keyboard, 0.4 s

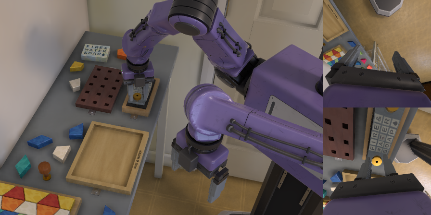R -34 908 948, 0 100 0, 98 0 21, 36. L 105 694 479, 0 100 0, 68 0 -73, 94. Camera 973, 4 71 70, 100 -5 0

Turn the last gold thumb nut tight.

R> r1 x15
